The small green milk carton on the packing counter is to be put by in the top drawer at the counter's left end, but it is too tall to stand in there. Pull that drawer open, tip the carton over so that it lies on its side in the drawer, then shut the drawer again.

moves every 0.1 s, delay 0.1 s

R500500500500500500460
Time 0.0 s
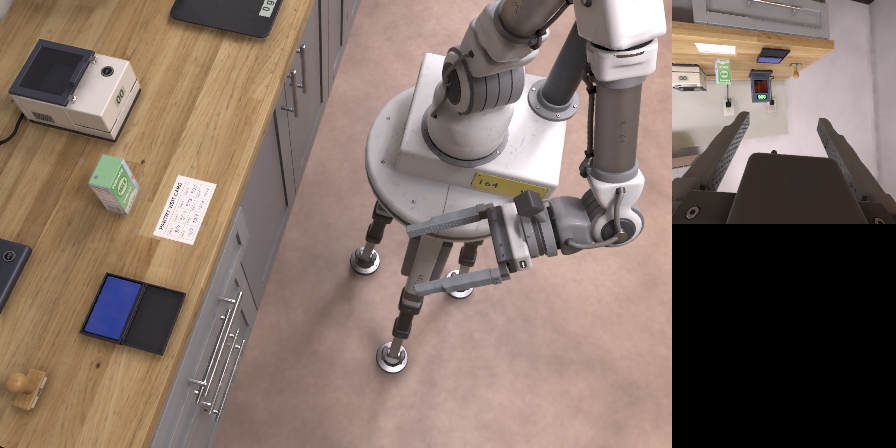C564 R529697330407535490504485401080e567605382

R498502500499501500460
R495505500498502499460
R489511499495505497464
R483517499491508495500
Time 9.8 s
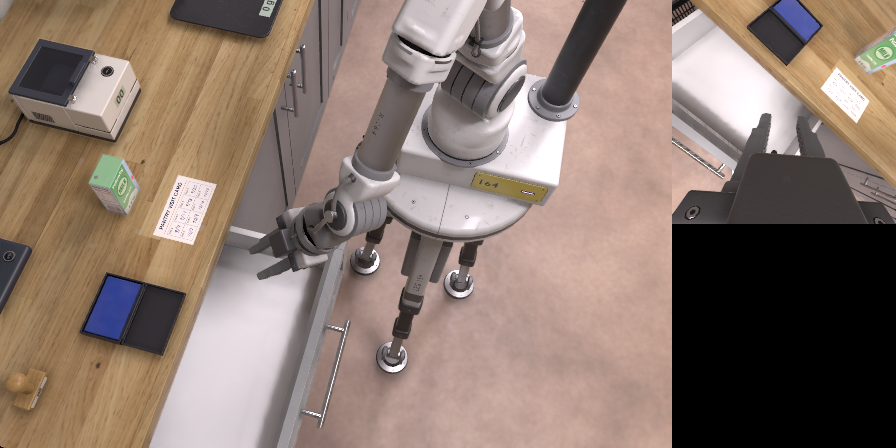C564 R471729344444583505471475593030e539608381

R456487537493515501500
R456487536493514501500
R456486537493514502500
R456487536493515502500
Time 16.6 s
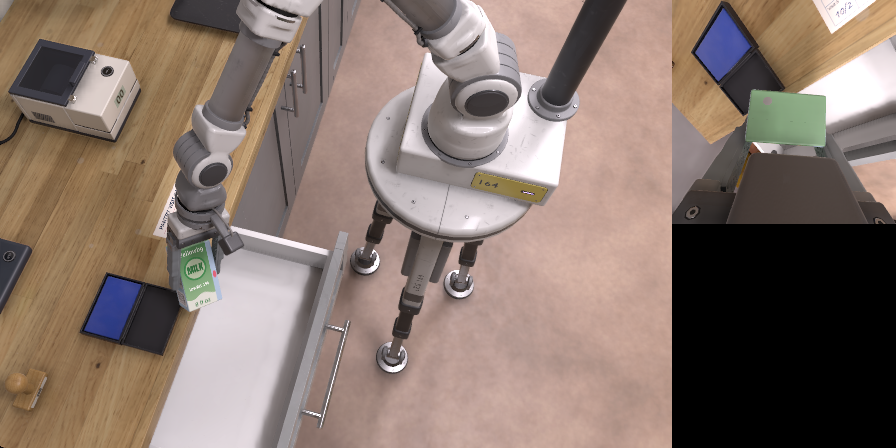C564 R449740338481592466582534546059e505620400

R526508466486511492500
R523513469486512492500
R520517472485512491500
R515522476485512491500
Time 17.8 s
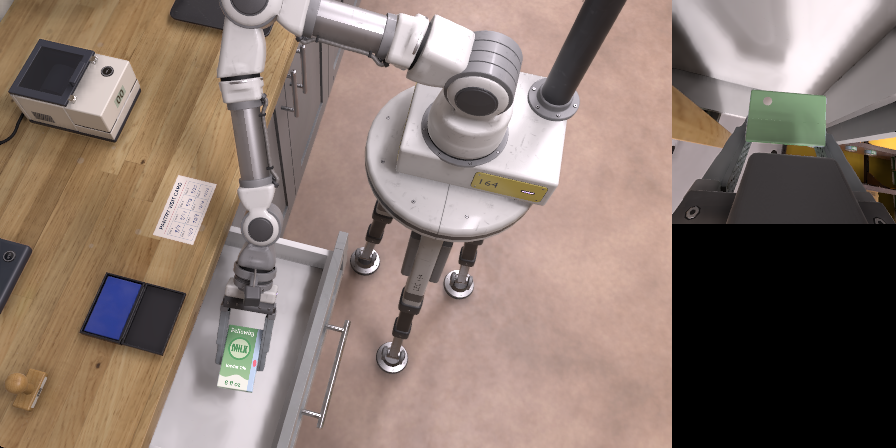C564 R463772311481563424598509484059e474673423

R499541497491507495500
R499531499495504497500
R501525500497503498500
R500516501
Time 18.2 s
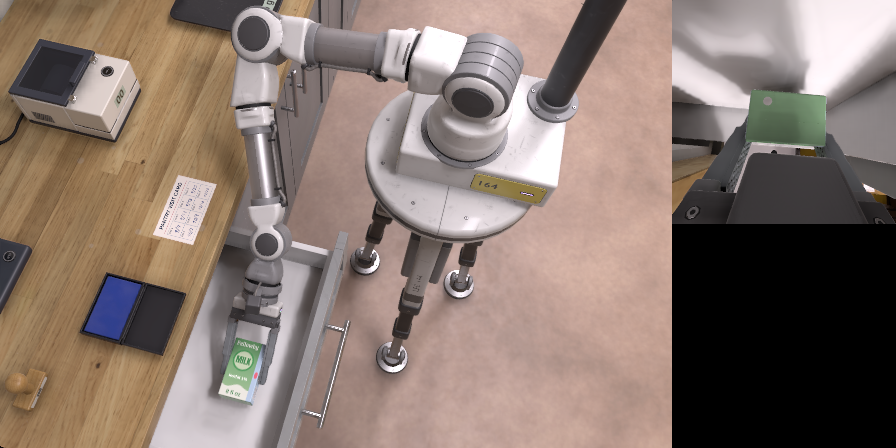C564 R462788310478556420597500474059e474704432

hold
R500501500
hold
hold
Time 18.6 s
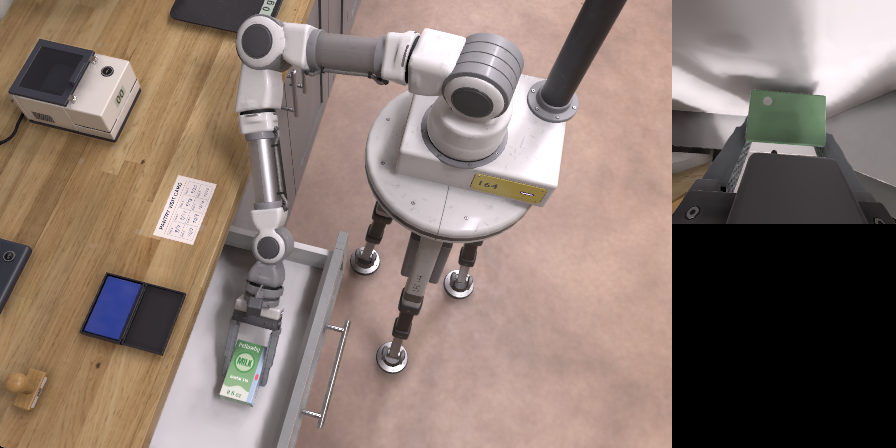C564 R463791310478555419596500473059e476709433

hold
R500501500
R500504500
R500505500
R500505500
R500505501
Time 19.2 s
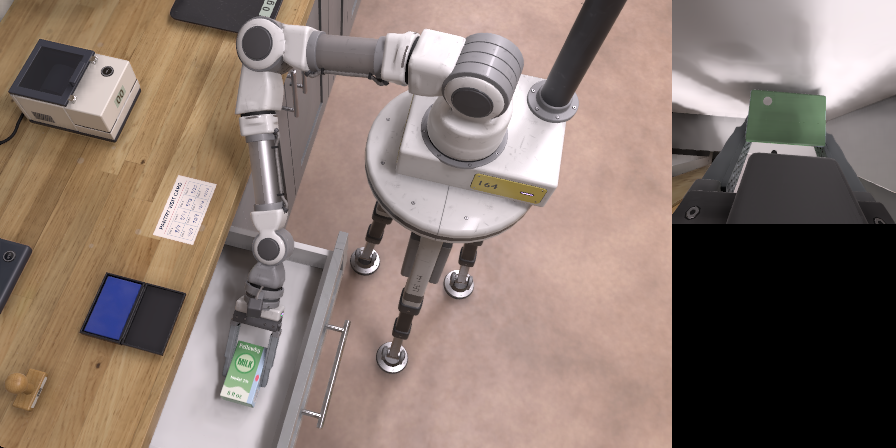C564 R463792309478555419596500473059e476711433

R500505501
R500505500
R500500500
hold
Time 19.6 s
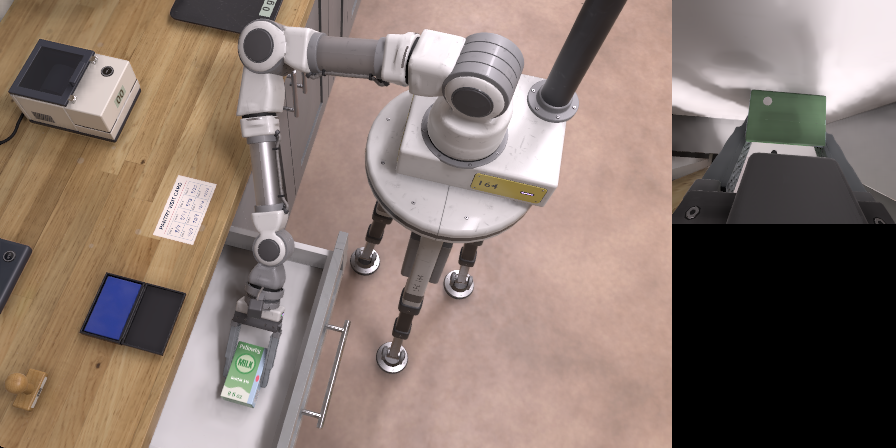C564 R463793310478555419596500473059e476712433

hold
hold
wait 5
R500501500500500500521
hold
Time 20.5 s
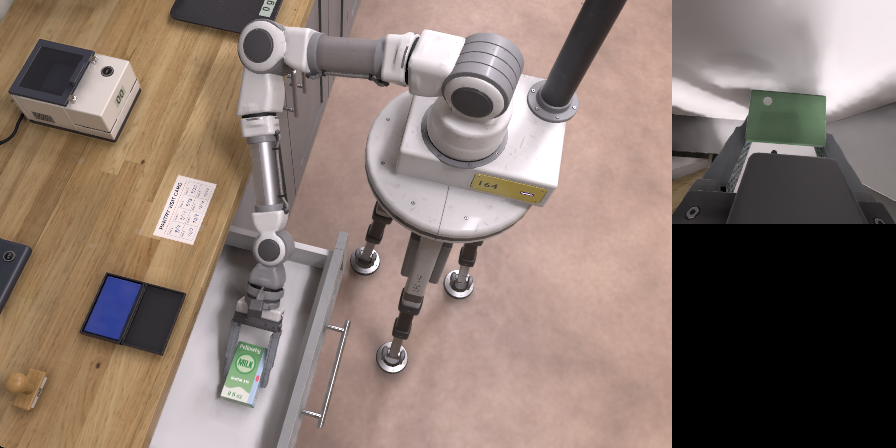C564 R463793310478555419596500473059e476712433

hold
hold
R500497501
R500491501501500500500
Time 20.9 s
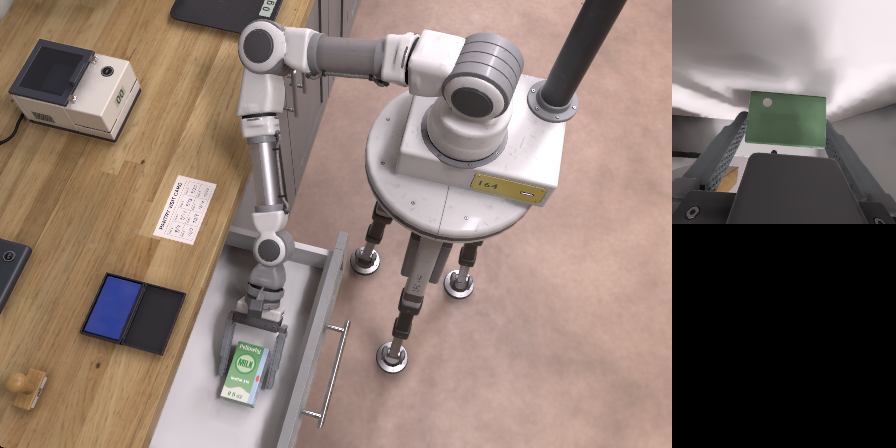C564 R463793310478555419596500473080e476712433

R501480502503501501500
R502468503505501502500
R503458505507501502500
R503450506508501502500
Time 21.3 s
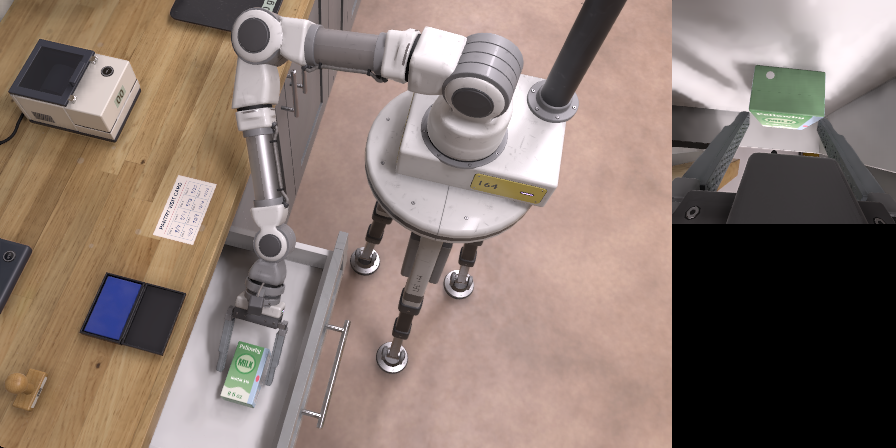C564 R463786310476557422596502472080e474701431

R509449505510501502500
R519452503511502503500
R532464499513502503500
R544480495513502503500
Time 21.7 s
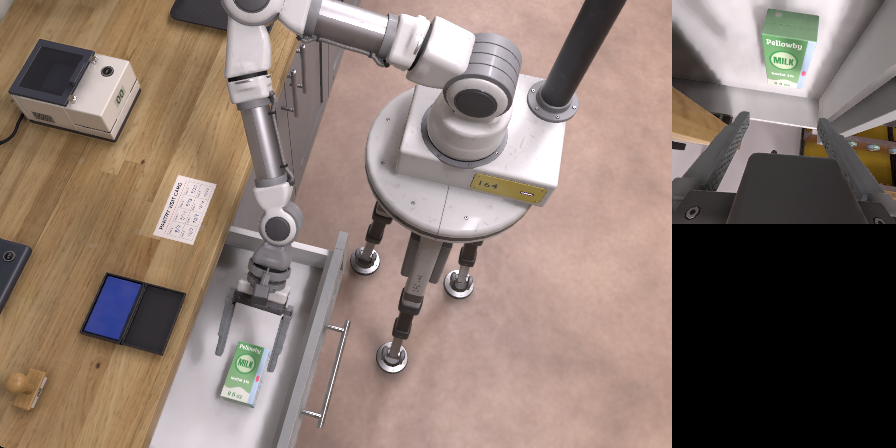C564 R467766313473566430595509471080e475668422

R551493492513502503500
R554500492513503504500
R554503492512503504500
R554504492512502503500
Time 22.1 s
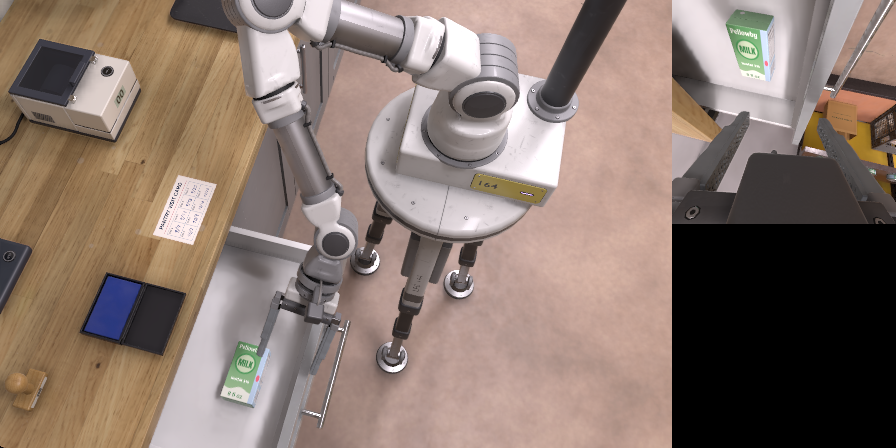C564 R486760310467576445594519470080e481650398

R553506492512502503500
R554508492513502503500
R549518493513502503500
R539532495513502503500e518529439
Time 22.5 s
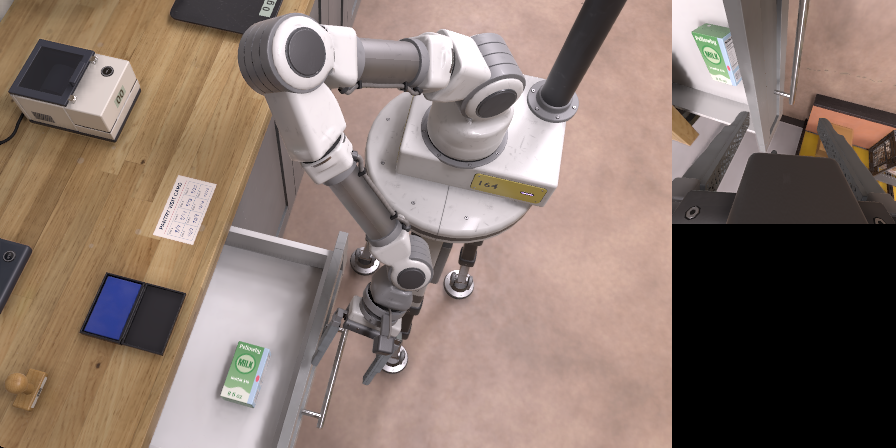C564 R509763307462583459592528471080e490647371

R524545498511502503500e510543449
R509552500508502502500e504547462
R498553503506501502500e501546473
R493550503505501501500e498542482
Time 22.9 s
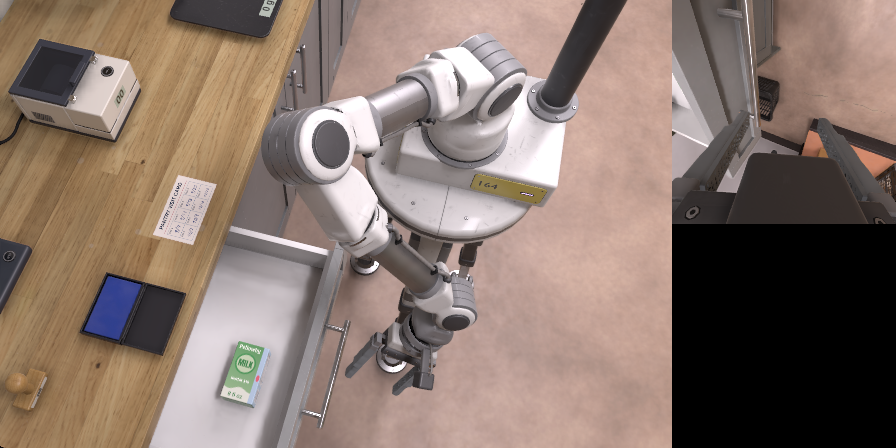C564 R519779305457586474589536474080e495661349

R494539503504500501500e499533488
R495526502
R498514501501500500500
R499506500
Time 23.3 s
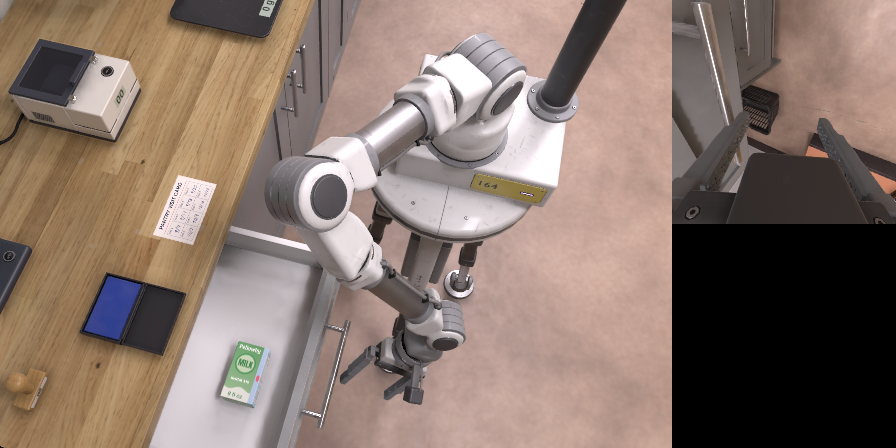C564 R517796307456587479589539476080e495675343

hold
hold
hold
R495499501
R490499503
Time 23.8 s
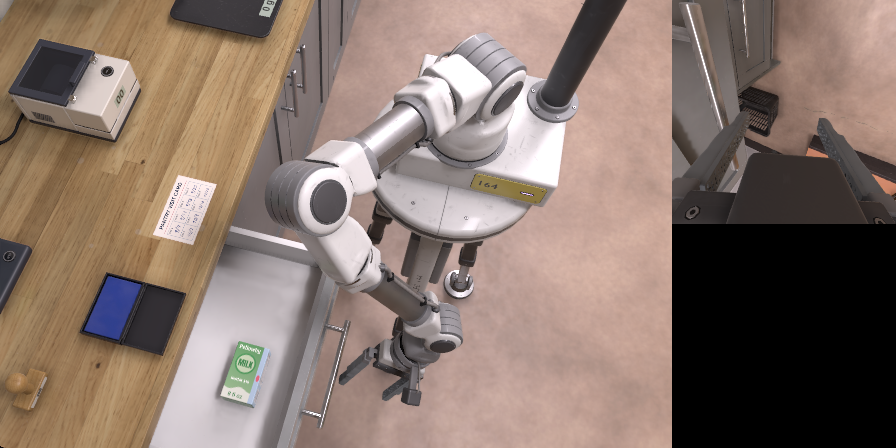C564 R517797307456587479589539475080e495676343

R483499505
R478499506
R464499510
R454499512e481490528
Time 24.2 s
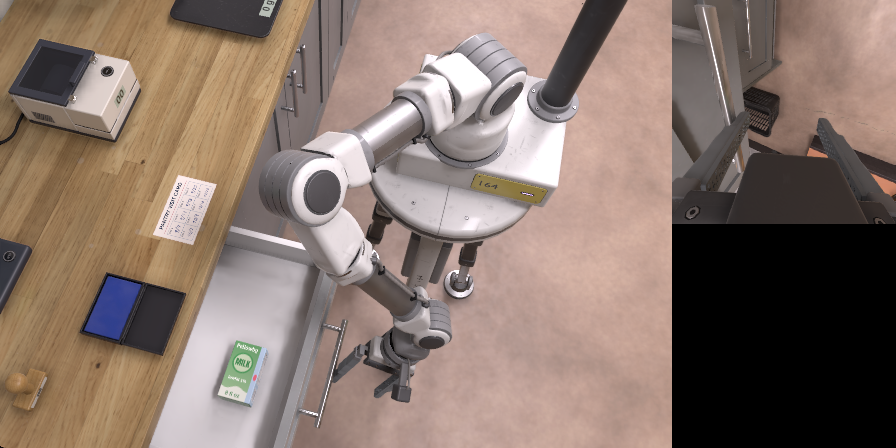C564 R512797308456588479589539476079e492674347

R449499514e480490532
R447499514
R447499515
R446499515
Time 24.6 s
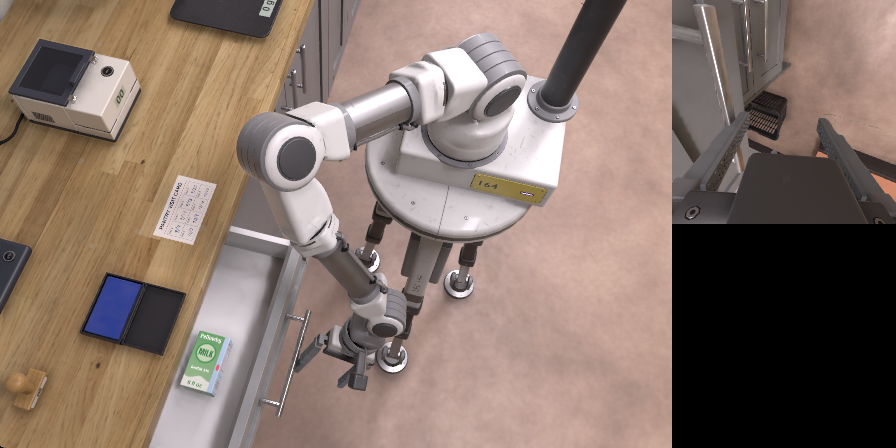C564 R494797313457588479589538476079e485671358

R448499515
R450499514
R453498514e492495522
R457498512
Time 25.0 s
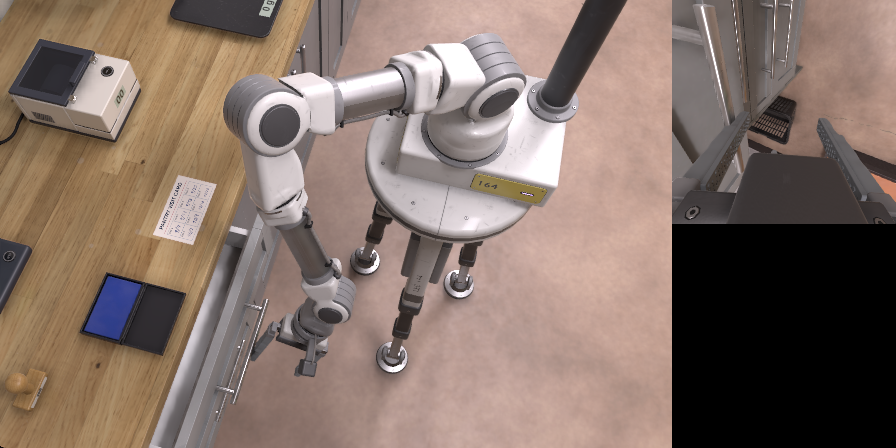C564 R473797318457588479589538476079e481667369

R463498511
R469498509
R475498508
R480498507
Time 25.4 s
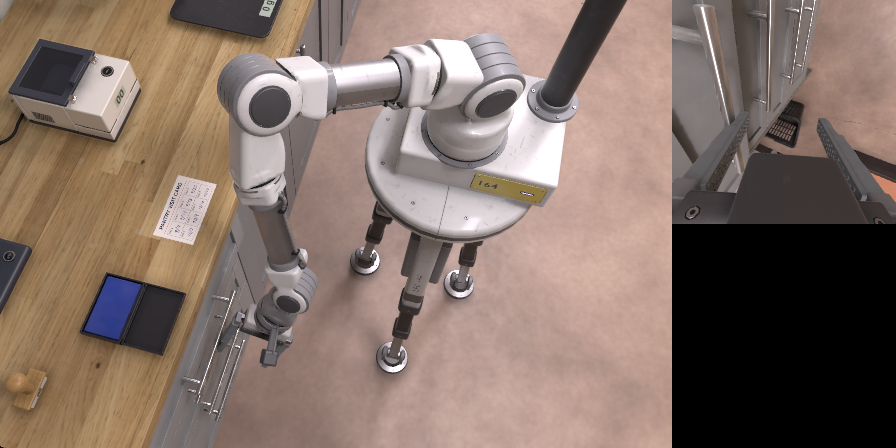C564 R459797322457588479589538476079e479666375

R485498505
R491499503
hold
hold
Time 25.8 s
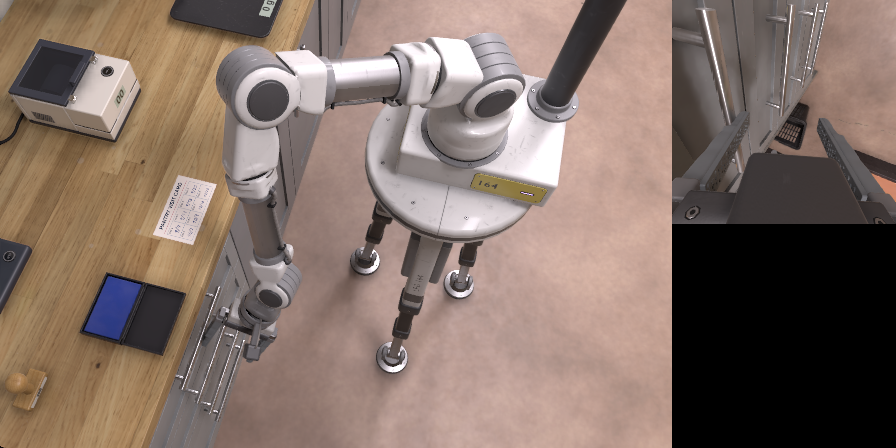C564 R453797324456588479589539476080e478665377

R503497499
R509492497
R521483494
R530477492
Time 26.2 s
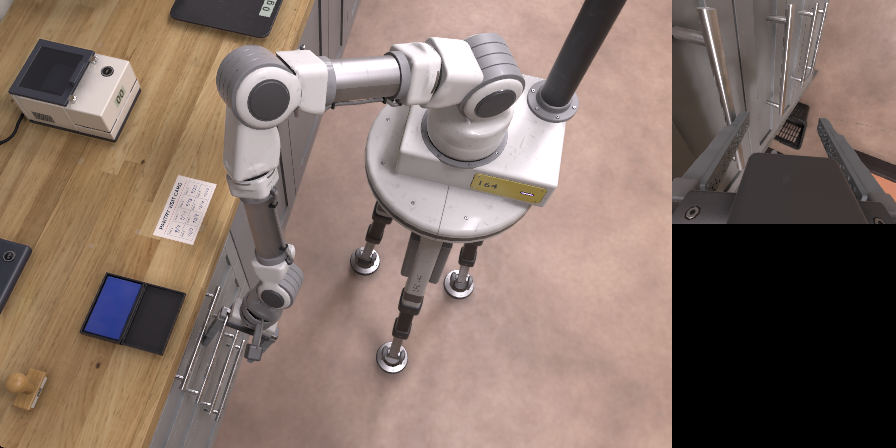C564 R454795324456587479589539475080e479664376

R535473490
R534474490
R527480493e511483494
R517487495
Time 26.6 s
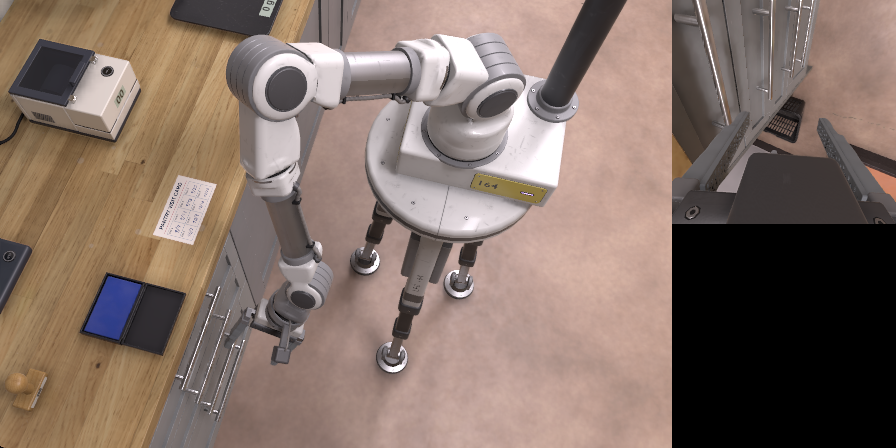C564 R467785320456587479589539475080e484654373

R507494498
hold
hold
hold
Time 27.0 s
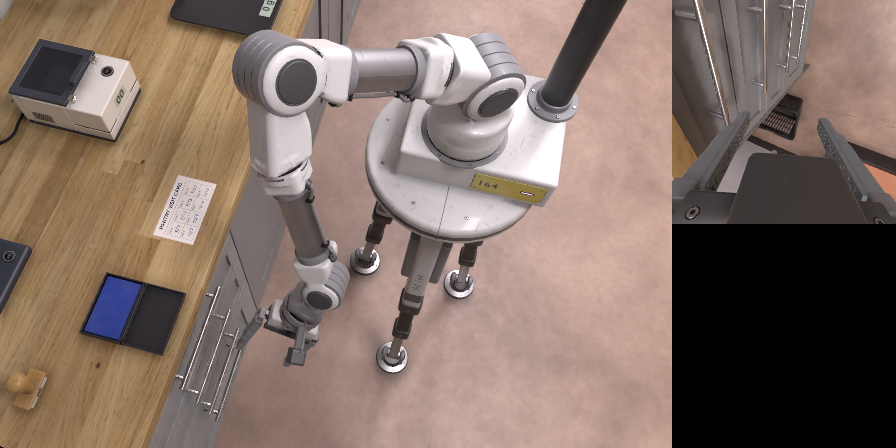C564 R472782319456587479589539475080e486652372

R500500500
hold
hold
hold
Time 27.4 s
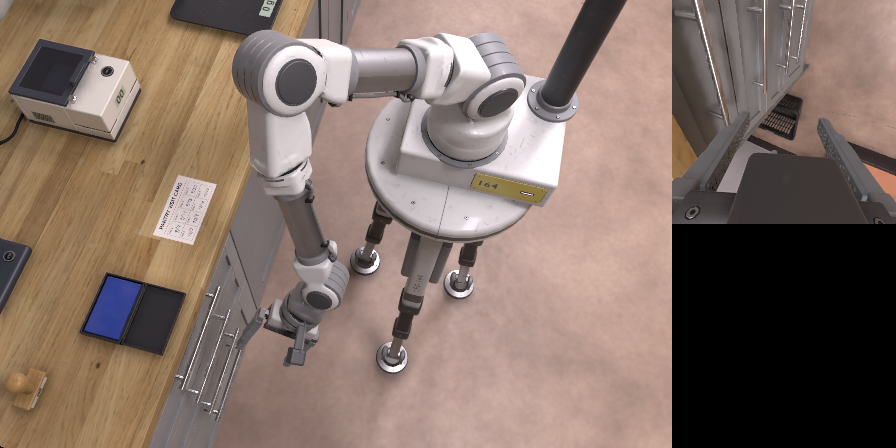C564 R472782319456587479589539475080e486652372

hold
hold
hold
hold
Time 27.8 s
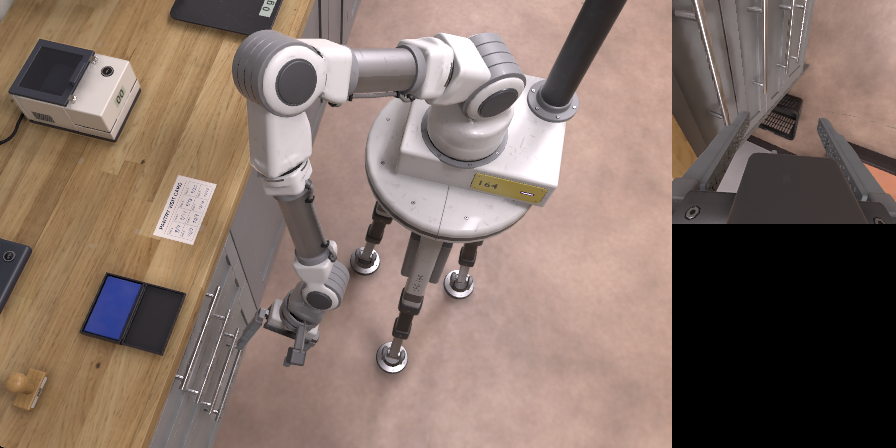C564 R472782319456587479589539475080e486652372

done
